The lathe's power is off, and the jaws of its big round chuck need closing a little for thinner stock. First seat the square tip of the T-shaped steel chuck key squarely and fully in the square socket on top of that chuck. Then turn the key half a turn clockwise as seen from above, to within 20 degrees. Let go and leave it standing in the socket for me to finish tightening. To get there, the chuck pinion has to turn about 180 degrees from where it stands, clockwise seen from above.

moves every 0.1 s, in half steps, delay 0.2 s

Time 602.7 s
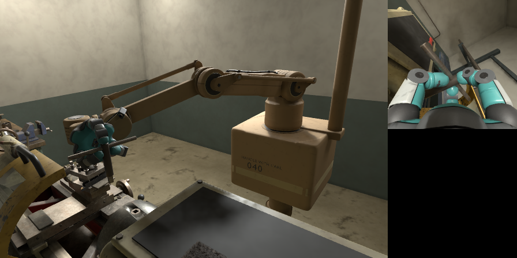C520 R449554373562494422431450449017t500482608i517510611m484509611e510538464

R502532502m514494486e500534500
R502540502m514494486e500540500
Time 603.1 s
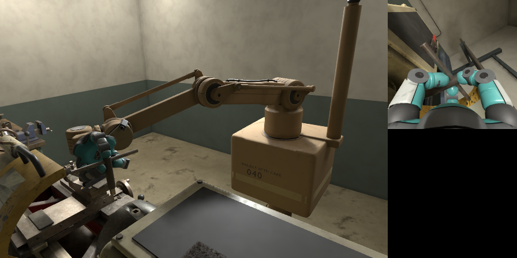C520 R449561373562494422431450449017t500482608i517510611m484509611e510543464

R502516502m514494486e502524502
R502504502m514494486e502510502
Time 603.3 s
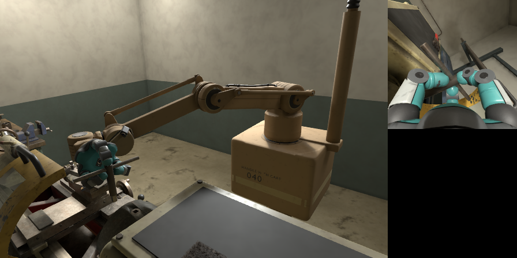C520 R449566373562494422431450449017t500482608i517510611m484509611e510549464

Rm514494486
Rm514494486
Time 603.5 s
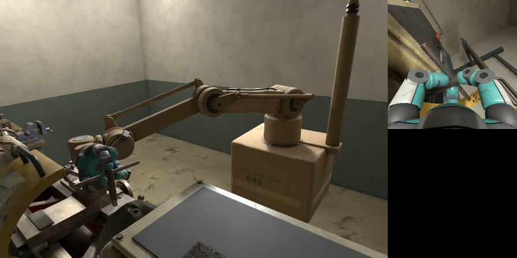C520 R449568373562494422431450449017t500482608i517510611m484509611e510551464

Rt501506495m514494486
Rt501506495m514494486
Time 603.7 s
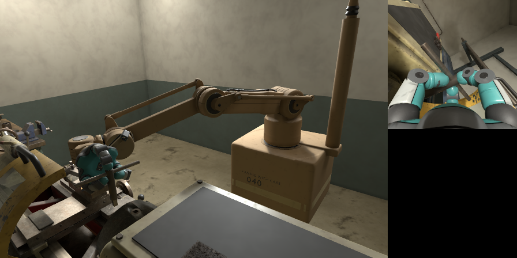C520 R449568373562494422431450449017t500482608i517510611m484509611e510551464

R506502508500498500500t501506495m514494486
R521512523500494500500t501506495m514494486
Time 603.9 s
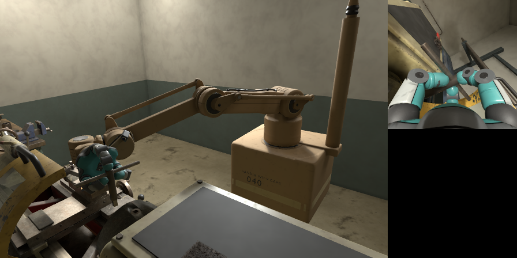C520 R449568373562494422431450449017t500482608i517510611m484509611e510551464

R532520534500490498500t501506495m514494486
R534526536500486498500t501506495i485491483m514494486
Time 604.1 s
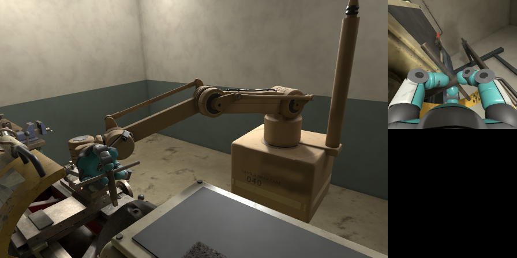C520 R450568374562494422431450448017t500482608i517510611m484509611e510550464

R528530530500486500500t501506495m514494486
R519530521500488500500m514494486
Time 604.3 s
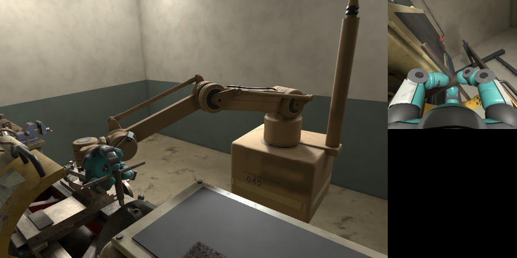C520 R453570377565494424432450446017t500482608i517510611m484509610e511546465

R511524511500490500500t501506496m514494486
R506516506t501506496m514494486
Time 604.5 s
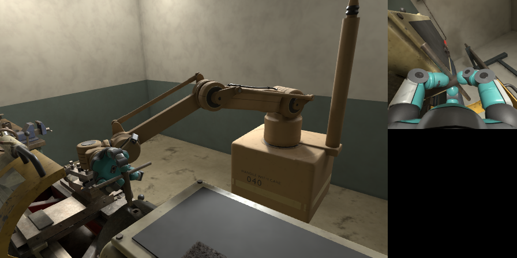C520 R456574380569494428435450443017t500482608i517510611m484509610e511545466

R504510502t501506496m514494486
Rt501506495m514494486
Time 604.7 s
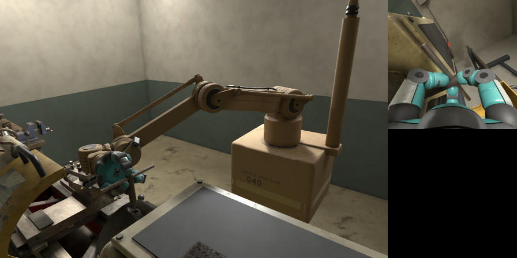C520 R457577382572493430437450440017t500482608i517510611m484509610e510548465

Rt501506495m514494486
Rt501506495m514494486
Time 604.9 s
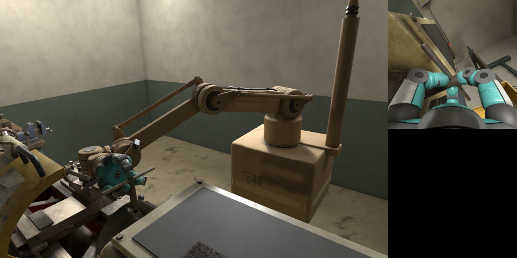C520 R457578382572493431437450440017t500482608i517510611m484509610e510549465

Rt501506496m514494486
Rt501506496m514494486
R500500500t501506496m514494486
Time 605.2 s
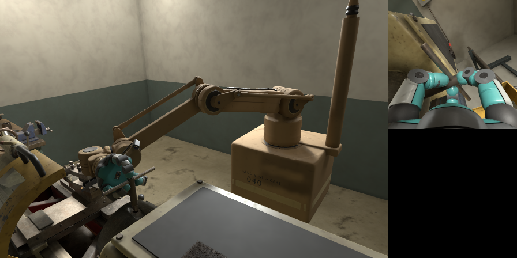C520 R458578382572494431437450440017t500482608i517510611m484509610e510549465

R500502500m514494486
R500506500t501506495m514494486
R502508502t501506495m514494486
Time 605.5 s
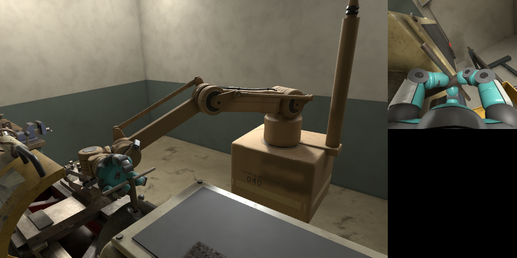C520 R457578382572494431437450440017t500482608i517510611m484509610e510549465

R502508502m514494486
R500498500t501506496m514494486
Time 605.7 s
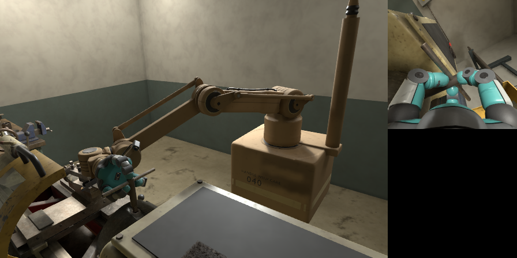C520 R457579382572493431437450440017t500482608i517510611m484509610e510550465

Rt501506496m514494486
Rt501506496m514494486
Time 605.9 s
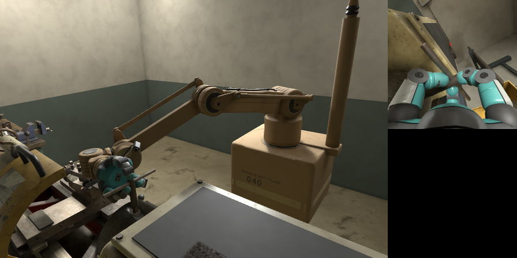C520 R458580382572494431437450440017t500482608i517510611m484509610e510550465

Rt501506496m514494486
Rt501506496m514494486
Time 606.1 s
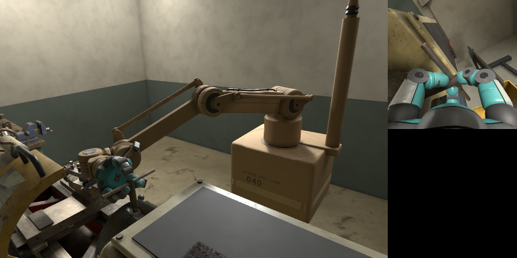C520 R457579382572494431437451440017t500482608i517510611m484509610e510550465

Rt501506496m514494486
Rt501506496m514495486
R502494502t501506496m514495486
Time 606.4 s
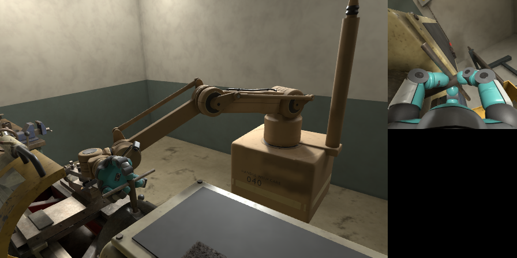C520 R457579382572494431437450440017t500482608i517510611m484509610e510550465

R502490502t501506496m514495486
Rt501506496i484491483m514495486
Rt501506496m514495486
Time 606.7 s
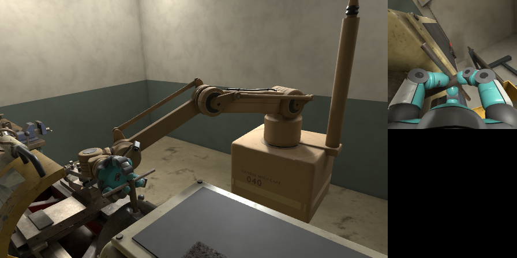C520 R457579382572494431437450440017t500482609i517510611m484509610e510549465

Rt501506496m514495487
Rt501506496m514495487
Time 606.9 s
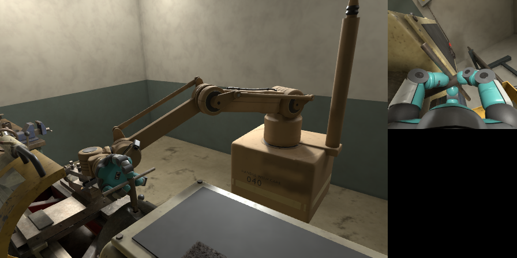C520 R457578382572494431437450440017t500482609i517510611m484509610e510549465

Rt501506496m514495487
Rt501506496m514495487
R500500502t501506496m514495487
R500504502t501506496m514495487
R500508502t501506496m514495487
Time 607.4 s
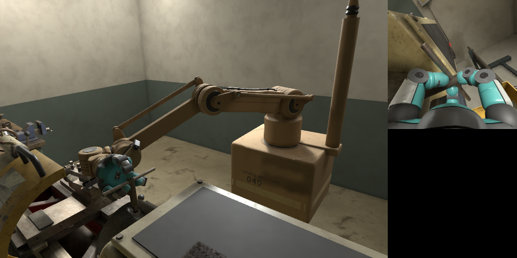C520 R457579382572494431437450440017t500482609i517510611m484509611e510549465

R502508500t501506496m514495487
R502508500t501506496m514495487
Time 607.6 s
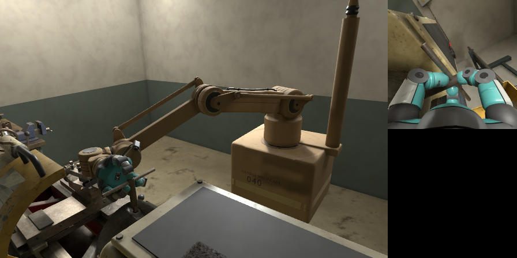C520 R457580382572494431437450440017t500482609i517510611m484509611e510550465

R502508500t501506496m514495487
R500508502t501506496m514495487
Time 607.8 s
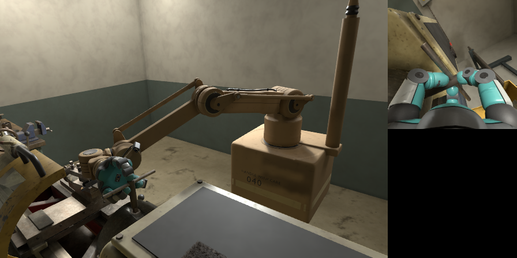C520 R457580382572493431437450440017t500482609i517510611m484509611e510550465

R500508502t501506496m514495487
R502510502t501506496m514495487
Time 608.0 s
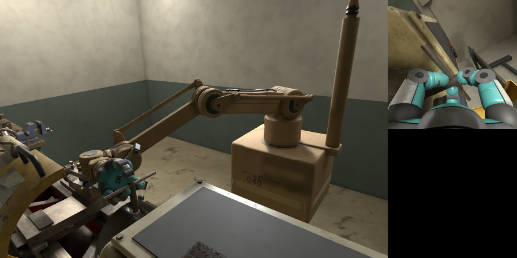C520 R457582382572493431437450440017t500482609i517510611m484509611e510551465

R502510500t501506496m514495487
R500508500t501506496m514495487
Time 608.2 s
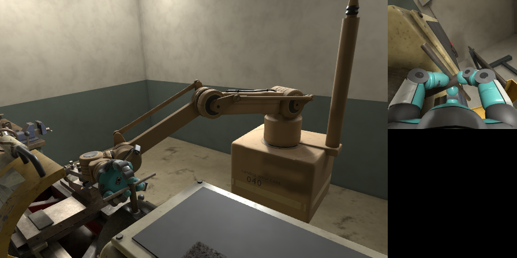C520 R457583382572493431437450440017t500482609i517510611m484509611e510552465

R500498500i484490482m514495486
Ri484490482m514495486
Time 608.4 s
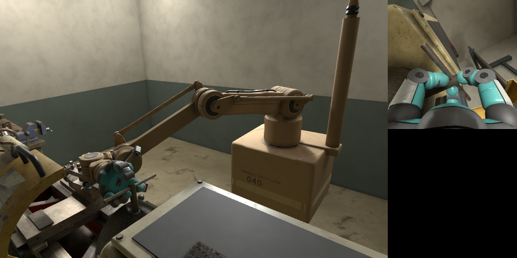C520 R458583382572493431437450440017t500482609i518510611m484509611e510553465

Rt501506496i484490482m514495487
Rt501506495i484490482m514495486
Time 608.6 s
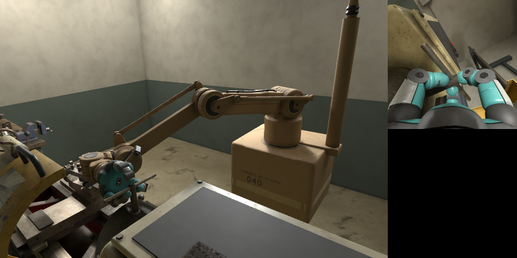C520 R457583382572493431437450440017t500482609i518510611m484509611e510552465

Rt501506495i484490482m514495486
Rt501506495i484490482m514495486
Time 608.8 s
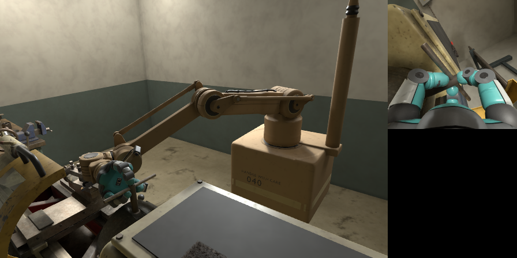C520 R457583382572494431437450440017t500482609i517510611m484509611e510552465

Rt500503498i491494492m508497494
Rt500500501i499500500m501500500
Rt500499500i501500499m499500499
R500498500502500502500m499501498
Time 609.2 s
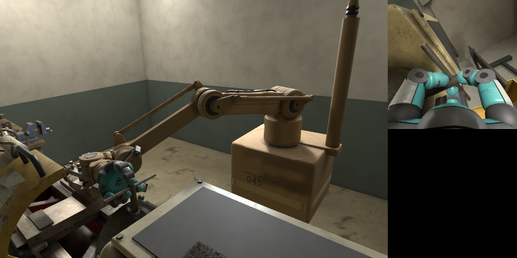C520 R457583382572494431437450440017t500482609i518510611m484509611e510552465

R500498502504500506500t500499500i501500498
R498498504509498511500t500498499m499501498
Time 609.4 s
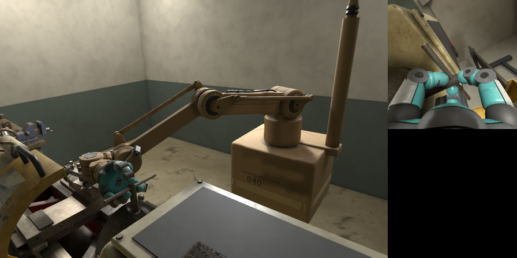C520 R457583382572494431437450440020t500481609i519511612m483510611e510552465

R495496508515498517500t500494500i504502498m496503499
R489494513521500523500t500489500i508504498m491505499
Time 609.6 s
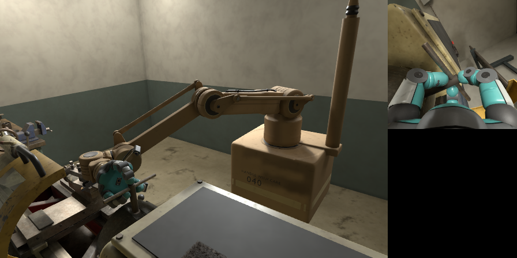C520 R457583382572497431439450439021t500480609i519511611m482510610e510551465

R483490517526500528500t500486500i510506499m487507499
R479484519530500534500t500488502i510506502m485509501
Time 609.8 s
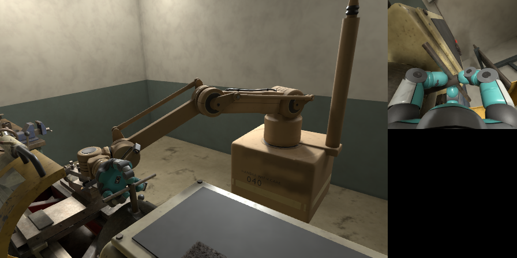C520 R456583383572507431443450435025t500478609i521512610m480511609e510547466

R481480517532498536500t500489505i510506505m488507505
R489478511534496536500t500490508i510506508m490506508
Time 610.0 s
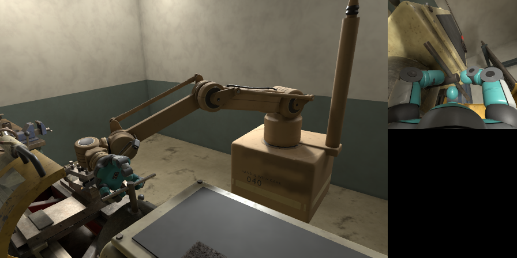C520 R454582385571522433449451430040t500469609i526515609m474515608e511542467

R496480502532490536500t500492506m494503507
R504480494530484536500
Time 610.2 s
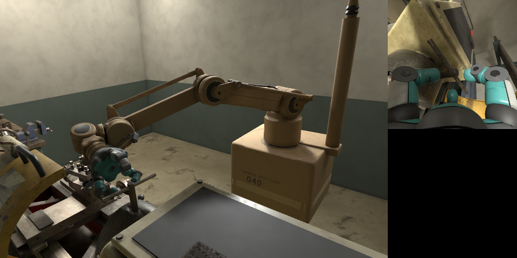C520 R452580387567539437456453423054t500463612i531518612m467519611e512538467

R507480488526480538500
R511482487521476541500
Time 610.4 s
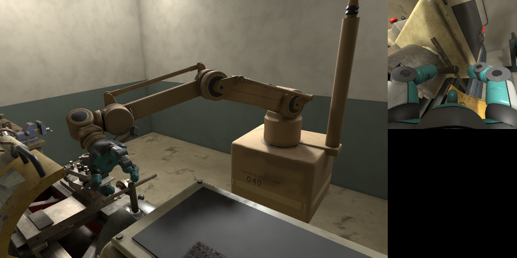C520 R452578387564555446466458416064t500458616i536521616m463522616e514536465

R515484489517474541500
R517484489516472539500
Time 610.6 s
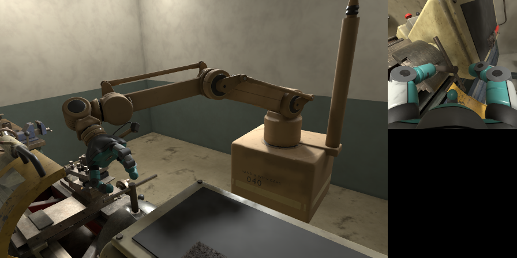C520 R453576386558569457479462410066t500457617i537521617m462522617e516534462

R519484487518472537500
R521486485520470535500
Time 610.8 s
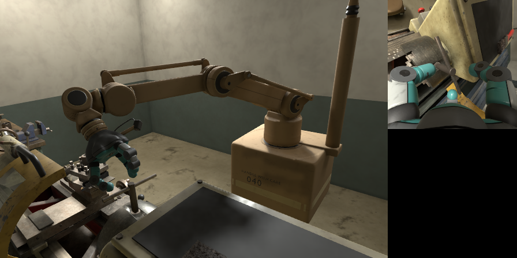C520 R454575385553577464490464407066t500457617i537521617m462522617e518532461

R523488487520470535500
R523492491518472537500
